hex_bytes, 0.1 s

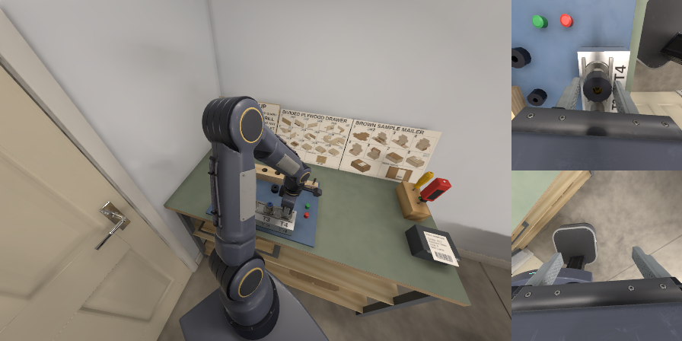R 503 401 -57, 0 100 0, 59 0 -80, 110. L 135 620 398, 0 100 0, -40 0 -91, 51. Base. Head 54 45. Camera 1597, 0 71 71, 100 0 0

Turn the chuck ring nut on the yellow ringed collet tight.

8008008008008008000008077FE80180080356288D800800800800800
